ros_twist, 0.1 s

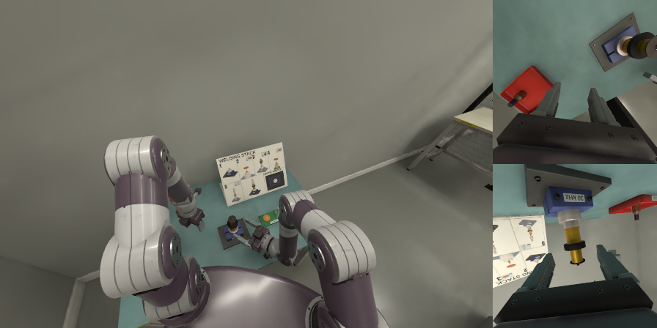R 343 98 136, 40 88 -25, -91 41 0, 80. L 294 294 196, 0 1 -100, -21 -98 -1, 52. Base. Camera 22 17 886, 70 13 -70, 19 -98 0

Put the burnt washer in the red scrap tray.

right_twist: {linear: {x: 0.000, y: 0.000, z: 0.000}, angular: {x: 0.00, y: 0.00, z: 0.00}}
right_gripper: {position: 0.080}
left_twist: {linear: {x: 0.075, y: -0.169, z: 0.042}, angular: {x: -0.06, y: 0.07, z: -0.63}}
left_gripper: {position: 0.052}
cmd_vel: {linear: {x: 0.000, y: 0.000}, angular: {z: 0.00}}
